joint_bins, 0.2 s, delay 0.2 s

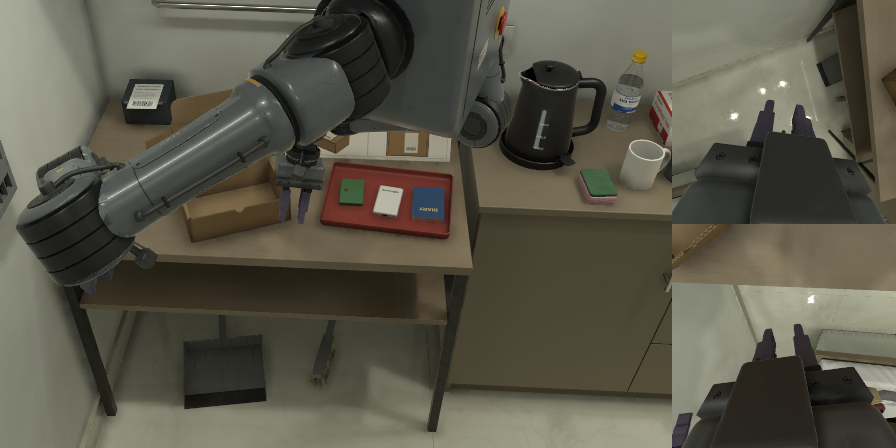R joints -24 -8 4 104 -51 -73 104, 268 -98 135, 5 33 -94, -87 -45 -20, 28. L joints 66 58 -100 105 -48 -28 118, 456 288 247, 28 -5 -96, -17 -99 0, 28. Torso joints 622. Base. Camera -235 957 1202, 26 -68 -68, -93 -37 2

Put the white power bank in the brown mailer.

106 126 152 140 137 136 116 77 128 128 128 128 128 128 128 77 128 128 128 128
